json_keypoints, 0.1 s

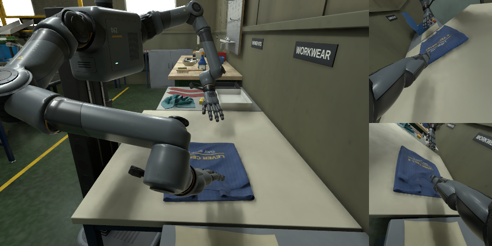R 514 -345 867, 2 10 -99, 21 97 10, 28, tips 58 103 74, 33 142 97, 6 153 101, -22 144 96. L 412 244 870, 4 -9 -100, -49 87 -10, 28, tips 58 -103 74, 33 -143 97, 6 -153 102, -22 -144 97. Base. Camera 639 -751 1268, -31 87 -39, 94 34 -1
{"right": {"points": [511.7, -357.4, 986.2, 509.0, -368.4, 864.3, 519.3, -321.8, 869.3], "thumb": [57.7, 103.2, 73.7], "index": [33.3, 142.5, 96.8], "middle": [5.6, 153.0, 101.2], "ring": [-21.9, 144.5, 96.4]}, "left": {"points": [406.7, 255.1, 989.0, 400.4, 265.4, 867.2, 423.7, 223.5, 872.0], "thumb": [57.5, -103.0, 74.0], "index": [33.3, -142.7, 96.5], "middle": [5.6, -152.7, 101.8], "ring": [-21.9, -144.2, 96.9]}, "base": [0.0, 0.0, 0.000]}

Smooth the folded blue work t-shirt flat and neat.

{"right": {"points": [510.1, -357.4, 985.9, 507.8, -368.6, 864.0, 518.1, -322.0, 869.0], "index": [33.3, 142.4, 96.8], "middle": [5.6, 152.5, 101.4], "ring": [-21.9, 143.7, 96.8]}, "left": {"points": [405.5, 254.6, 989.3, 399.2, 265.2, 867.5, 422.8, 223.0, 872.3], "thumb": [57.3, -103.2, 74.1], "index": [33.4, -142.6, 96.6], "middle": [5.6, -152.6, 101.8], "ring": [-21.7, -144.1, 97.0]}}
